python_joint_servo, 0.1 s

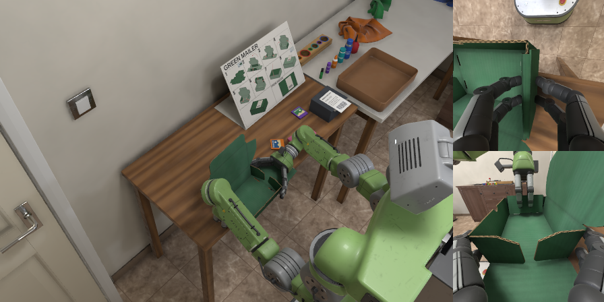R joints 19 5 58 10 119 -131 27, 519 -103 811, -1 97 -22, 100 1 0, 126, tips 18 -88 137, 18 88 137, -18 88 138, -18 -88 138. L joints -5 -16 82 41 65 -131 -30, 508 88 817, 1 -29 -96, -5 96 -29, 17, tips 18 17 145, 18 -16 144, -18 -16 144, -18 17 144. Torso joints 615. Base. Camera -10 659 2182, 42 -45 -79, -72 -69 0
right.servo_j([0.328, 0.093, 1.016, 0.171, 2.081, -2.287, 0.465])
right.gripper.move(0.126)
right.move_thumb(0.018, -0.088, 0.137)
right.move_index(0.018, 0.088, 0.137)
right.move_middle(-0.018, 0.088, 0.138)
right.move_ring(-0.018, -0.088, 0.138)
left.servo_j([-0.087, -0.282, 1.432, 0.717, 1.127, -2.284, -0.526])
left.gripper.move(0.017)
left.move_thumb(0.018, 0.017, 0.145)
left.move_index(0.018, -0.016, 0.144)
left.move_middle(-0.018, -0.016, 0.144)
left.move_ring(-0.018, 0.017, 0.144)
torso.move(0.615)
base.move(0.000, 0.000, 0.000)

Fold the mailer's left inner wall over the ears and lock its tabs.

right.servo_j([0.327, 0.097, 1.013, 0.171, 2.080, -2.285, 0.464])
right.move_thumb(0.018, -0.088, 0.138)
right.move_index(0.018, 0.088, 0.138)
right.move_middle(-0.018, 0.088, 0.137)
right.move_ring(-0.018, -0.088, 0.137)
left.servo_j([-0.121, -0.261, 1.421, 0.701, 1.063, -2.302, -0.499])
left.gripper.move(0.002)
left.move_thumb(0.018, -0.001, 0.136)
left.move_index(0.018, 0.009, 0.133)
left.move_middle(-0.018, 0.010, 0.131)
left.move_ring(-0.018, -0.009, 0.132)
